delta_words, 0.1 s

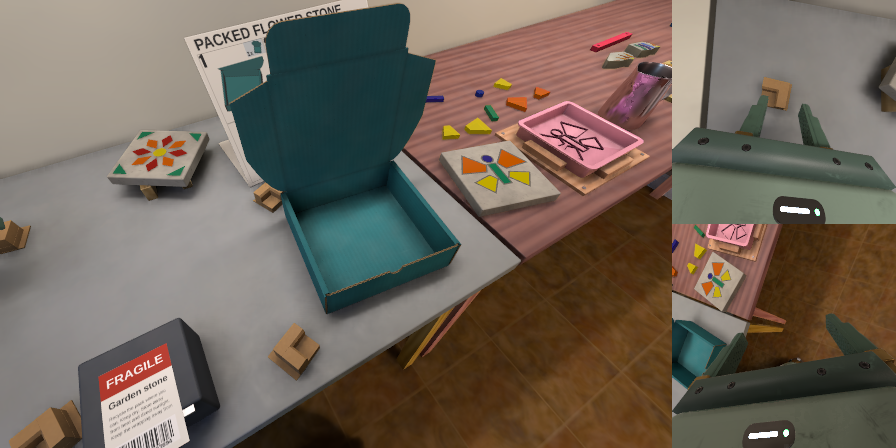R 471 197 113, 16 84 51, 88 12 -46, 110. L -572 391 294, -22 80 56, 93 0 36, 44. Base. Head 0 52. Camera 467, 0 79 61, 100 0 0

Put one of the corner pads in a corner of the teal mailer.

R right 0 L left 2 down 9 away 4 tipaway 0 B500500500
